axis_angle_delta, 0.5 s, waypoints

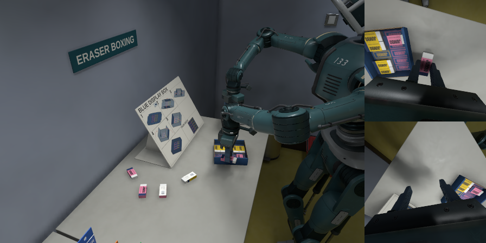R 440 -217 111, 0 0 -100, -64 77 0, 71. L 466 95 79, 0 1 -100, 29 96 1, 25. Base. Camera 539 937 728, 12 -86 -50, -99 -12 -3

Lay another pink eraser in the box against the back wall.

right position: 0.0 0.0 0.0
left position: 2.0 -6.4 0.3; rotation: -0.01 0.01 -1.00 53.0; gripper: 2.1
base: 0.0 0.0 0.0
